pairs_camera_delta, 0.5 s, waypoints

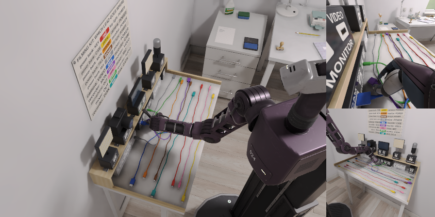R -61 61 1520, -52 26 81, 69 -43 58, 9, tips 13 24 104, 13 54 105, 6 37 62, -8 34 55, -18 33 50. Base. Camera 2048, 0 -62 -78

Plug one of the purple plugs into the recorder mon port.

position x=+0 y=+8 z=+5 rotation rx=+1.5 ry=+1.5 rz=+0.0 grip=+1 index index_x=+0 index_y=+0 index_z=+0 middle middle_x=+0 middle_y=+0 middle_z=+0 ring ring_x=+0 ring_y=+0 ring_z=+0 little little_x=+0 little_y=+0 little_z=+0 | base forward=+0 left=+0 turn_left=+0.0
